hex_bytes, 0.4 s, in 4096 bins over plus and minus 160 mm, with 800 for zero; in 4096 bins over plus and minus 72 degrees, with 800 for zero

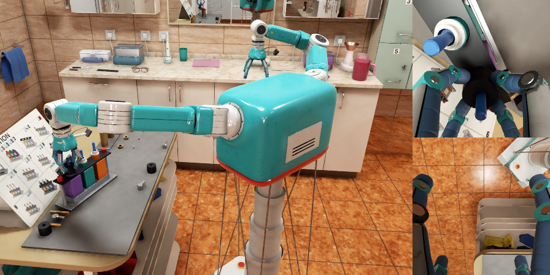R 243 549 1707, 0 100 0, -77 0 -64, 126, tips 0 -73 123, 72 0 123, 0 72 123, -72 0 123. L -492 703 1115, 0 100 0, 99 0 -16, 36, tips 0 24 123, 26 0 123, 0 -25 123, -24 0 124. Base. Camera 868, 0 47 88, 100 0 0

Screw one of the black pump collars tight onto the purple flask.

8008008008008008000008008008008008008008008008008008008008038037FF800800800A7C8008277F88258007FE8007CE8027C58007FD800800800
